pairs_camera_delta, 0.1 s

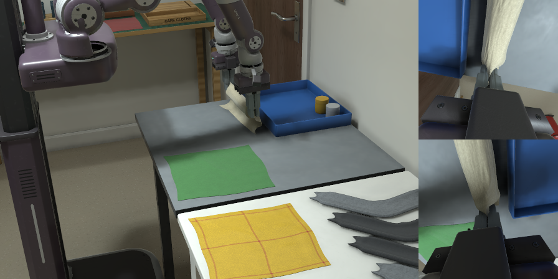R 132 -82 1755, 8 89 45, 95 -20 23, 6. L 67 -176 1955, 9 89 44, -95 20 -22, 7. Base. Camera 766, -5 -90 -43

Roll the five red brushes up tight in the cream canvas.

R: position x=+18 y=+3 z=+4 rotation rx=+0.3 ry=+1.0 rz=+0.1 grip=-2 | L: position x=+22 y=+3 z=+3 rotation rx=-0.1 ry=+1.2 rz=-0.1 grip=-6
